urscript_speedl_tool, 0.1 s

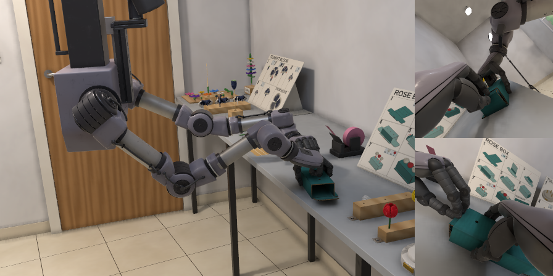R 306 593 1485, 20 95 23, 97 -22 7, 68, tips 15 5 124, 24 89 125, 5 88 125, -12 43 56, -28 40 51. L 296 569 1557, 16 64 -75, -13 77 63, 1, tips 15 -38 124, 21 -52 124, 5 -56 124, -11 -53 121, -29 -52 109. Base. Camera 1419, -2 28 96, 100 6 0

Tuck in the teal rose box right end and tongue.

speedl(in_tool([0.000, 0.000, 0.000, 0.00, 0.00, 0.00]), a=5) # right
rq_move(114) # right
set_thumb([0.000, 0.000, 0.000]) # right
set_index([0.000, 0.000, 0.009]) # right
set_middle([0.000, 0.000, 0.000]) # right
set_ring([0.000, 0.000, 0.000]) # right
set_little([0.000, 0.000, 0.000]) # right
speedl(in_tool([0.000, 0.000, 0.000, 0.00, 0.00, 0.00]), a=5) # left
rq_move(255) # left
set_thumb([-0.003, 0.023, 0.006]) # left
set_index([-0.001, -0.010, -0.001]) # left
set_middle([0.000, 0.000, 0.000]) # left
set_ring([0.000, 0.000, 0.000]) # left
set_little([0.000, 0.000, 0.000]) # left
set_base([0.000, 0.000, 0.00])
